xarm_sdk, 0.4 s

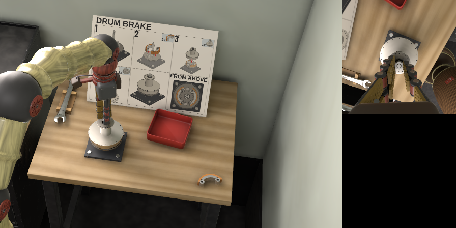R 597 64 146, 0 0 -100, -68 -73 0, 17. Base. Camera -323 -588 1447, 60 28 -75, 49 -87 7
arm.set_servo_cartesian([597.5, 63.8, 146.2, -180.0, 0.0, -43.1])
arm.set_gripper_position(106)
base.move(0.0, 0.0, 0.0)

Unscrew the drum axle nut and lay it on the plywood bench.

arm.set_servo_cartesian([598.1, 63.8, 146.7, -180.0, 0.1, 10.9])
arm.set_gripper_position(69)
